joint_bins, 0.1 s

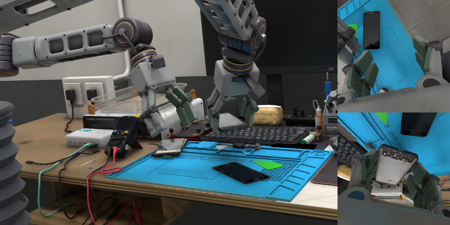R joints -55 117 36 96 127 -42 -44, 626 -350 862, 30 42 -86, -80 59 1, 70. L joints 76 -2 -81 73 -94 68 -26, 513 -276 871, -7 -48 -87, -99 14 0, 81. Torso joints 257. Camera -243 -973 1112, 71 67 -21, 66 -74 -11

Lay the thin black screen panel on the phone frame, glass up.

134 120 125 136 124 121 119 136 129 130 132 126 133 133 118 192 128
